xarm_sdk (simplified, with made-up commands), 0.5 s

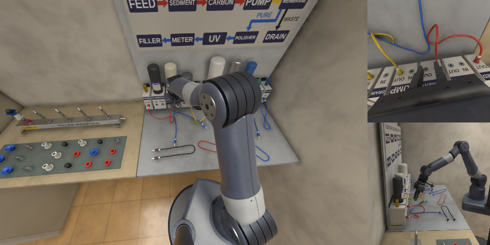R 473 443 128, 28 22 -93, -61 79 0, 29. Base. Head 23 54. Camera 8 184 678, 54 23 -81, 39 -92 0
arm.set_servo_cartesian([473.0, 442.6, 128.3, 179.9, 20.9, -142.3])
arm.set_gripper_position(224)
base.move(0.0, 0.0, 0.0)
head.move(23.1, 54.3)

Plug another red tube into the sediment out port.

arm.set_servo_cartesian([498.4, 350.4, 133.6, 179.7, 20.7, -121.2])
arm.set_gripper_position(242)
base.move(0.3, 0.1, 0.0)
head.move(22.9, 54.2)
